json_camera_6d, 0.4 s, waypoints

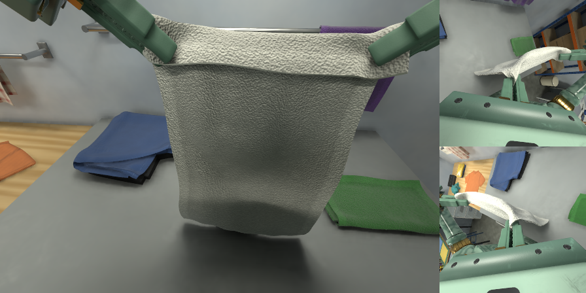R 150 -84 182, -58 37 73, 79 4 61, 3. L -59 -95 200, 63 43 64, 70 4 -72, 4. Base. Head 5 38. Camera 1256, 0 -79 -62
{"right": {"position": [0.150, -0.084, 0.182], "rotation": [-0.195, -0.928, 0.316, 0.793, 0.040, 0.609], "gripper": 0.003}, "left": {"position": [-0.059, -0.095, 0.200], "rotation": [0.333, -0.903, 0.273, 0.698, 0.042, -0.715], "gripper": 0.004}, "base": [0.000, 0.000, 0.000], "head": [0.088, 0.662]}

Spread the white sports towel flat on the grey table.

{"right": {"position": [0.150, -0.094, 0.132], "rotation": [-0.197, -0.927, 0.321, 0.792, 0.043, 0.609], "gripper": 0.000}, "left": {"position": [-0.060, -0.105, 0.150], "rotation": [0.333, -0.901, 0.279, 0.698, 0.036, -0.715], "gripper": 0.000}, "base": [0.000, 0.000, 0.000], "head": [0.089, 0.663]}
